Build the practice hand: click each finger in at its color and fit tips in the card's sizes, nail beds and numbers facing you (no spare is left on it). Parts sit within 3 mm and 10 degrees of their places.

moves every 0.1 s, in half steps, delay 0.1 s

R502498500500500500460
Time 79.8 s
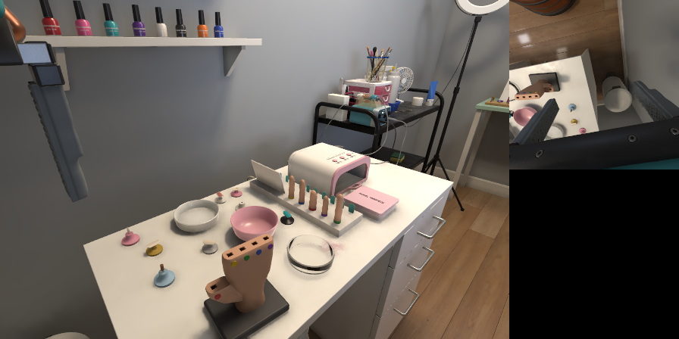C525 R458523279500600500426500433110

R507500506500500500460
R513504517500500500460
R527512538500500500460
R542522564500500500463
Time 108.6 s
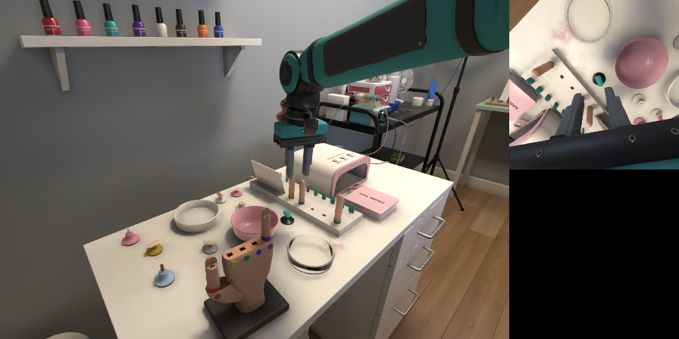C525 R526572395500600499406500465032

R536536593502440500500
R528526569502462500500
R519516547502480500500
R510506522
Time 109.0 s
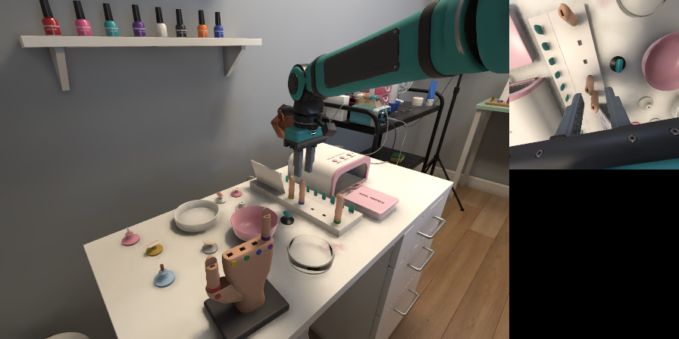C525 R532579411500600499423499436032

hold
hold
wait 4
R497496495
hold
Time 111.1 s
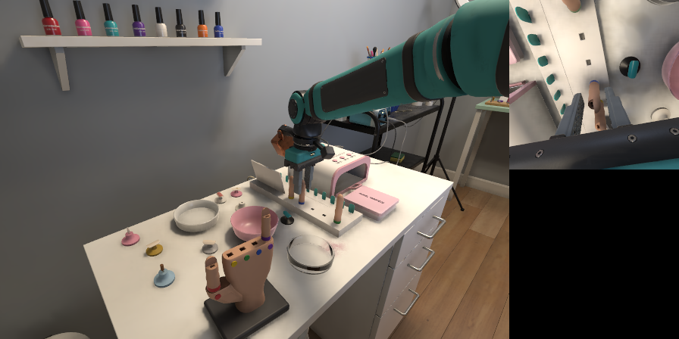C525 R533593413500600500424500435032

hold
hold
hold
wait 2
R498472498
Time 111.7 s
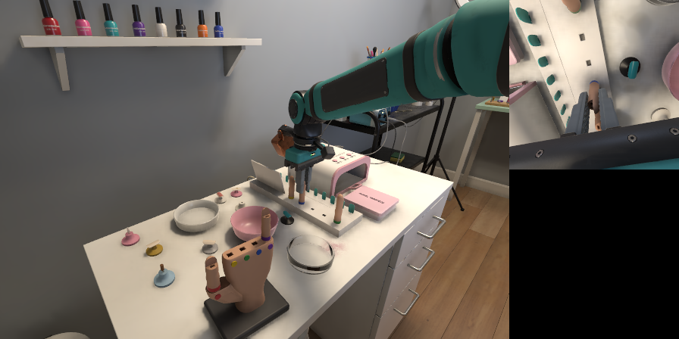C525 R533593413500600500424500435015

R498444498500502500500
R495410493500514500500
R493392486500530500500
R481382472500546500500
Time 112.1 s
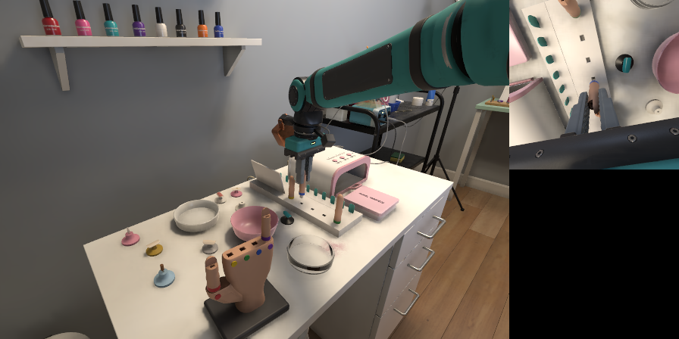C525 R532583412500600500421500439015

R471380453500556498500
R457390432500562498500
R448406416500564500500
R439428401500564500500
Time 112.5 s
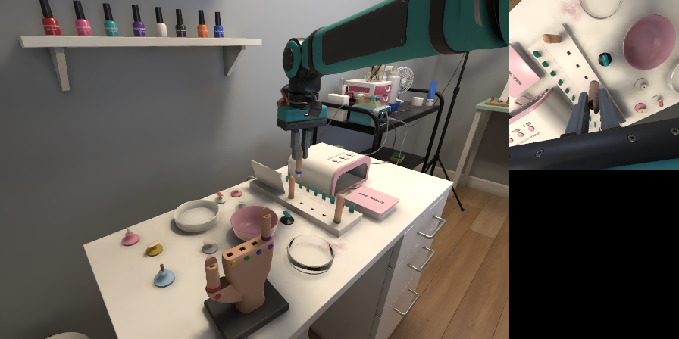C525 R527563404500600500405500470015

R434444394500564500500
R429460389500566500500
R428470385500566500500
R428480383500566500500
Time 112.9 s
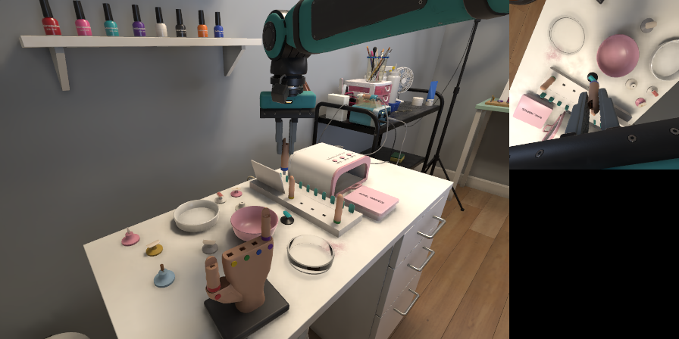C525 R515554386500600500400500510015

R429486381498564500500
R434490378498564502500
R438492375500564502500
R449494371500564502500
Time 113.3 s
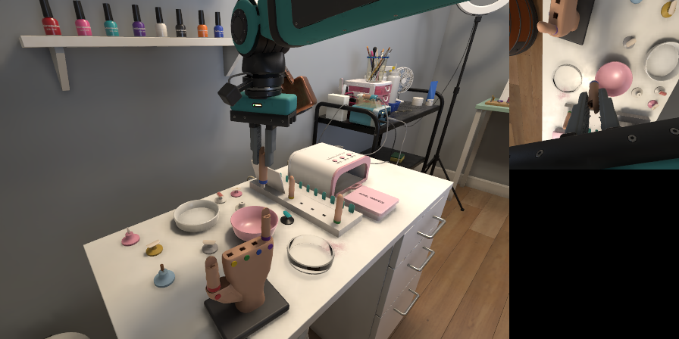C525 R502552365500600500412500548015

R461496371500564500500
R485502378498558500500
R506506391498550500500
R523508419498532502500
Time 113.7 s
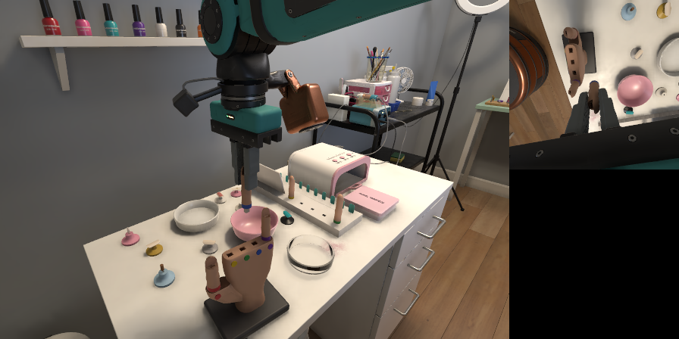C525 R496552343500600500436500577015

R527506448500516500500
R519504475
hold
hold
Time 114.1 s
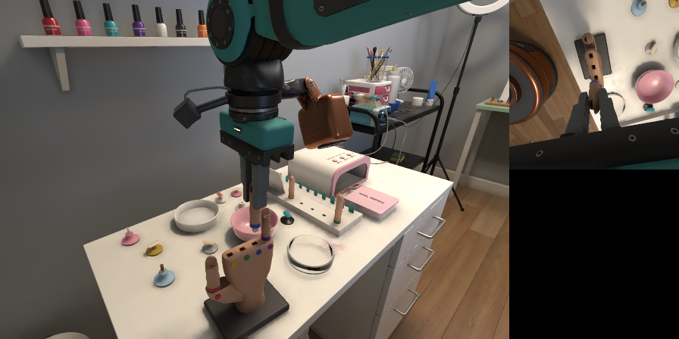C525 R500553334500600500445500583015

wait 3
R502498498
R504498499
hold
hold
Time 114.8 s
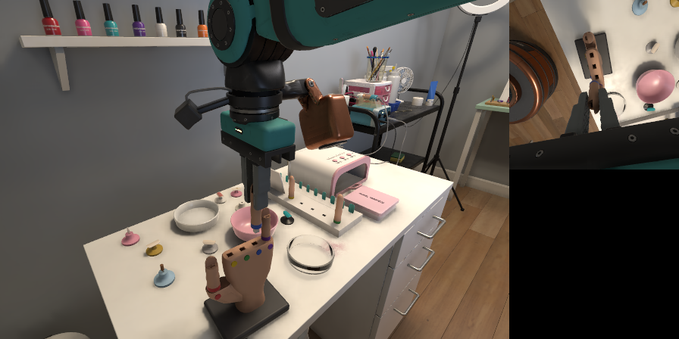C525 R500553334500600500445500583015

hold
R498504502
R497512505
R495520505500502500500
R497524504
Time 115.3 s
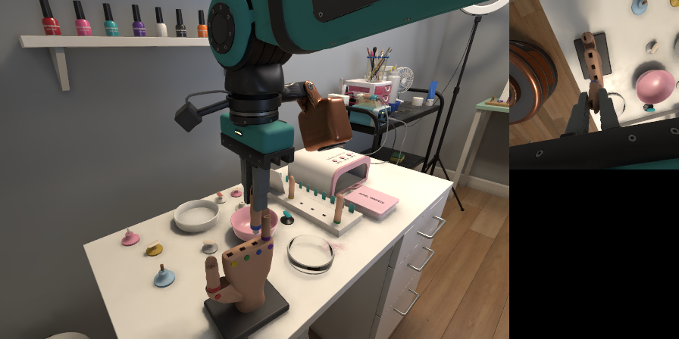C525 R500555335500600500445500583015

R500526502
R500528500
R500524500
R500520498
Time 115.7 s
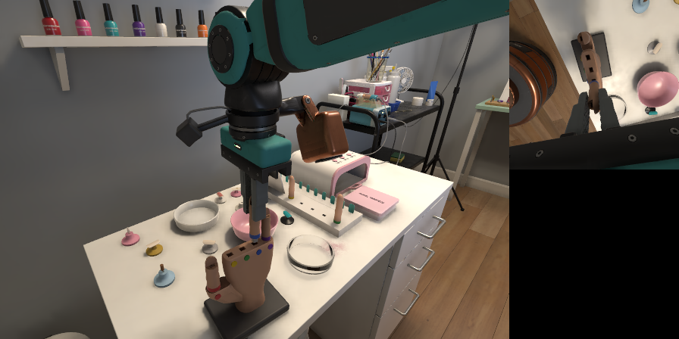C525 R499560335500600500445500584015

hold
hold
hold
hold
R502506498
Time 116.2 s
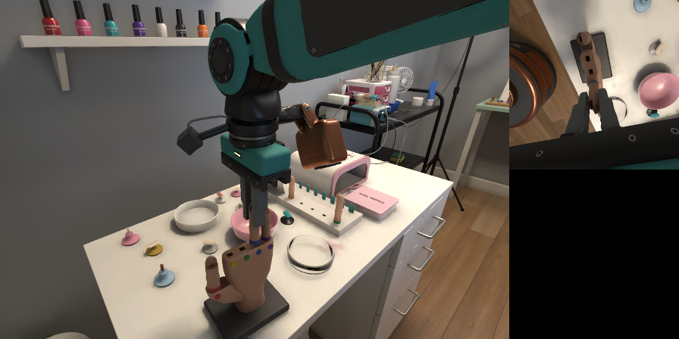C525 R499562335500600500445500584015

R502514498
R500520498
R500524498
hold
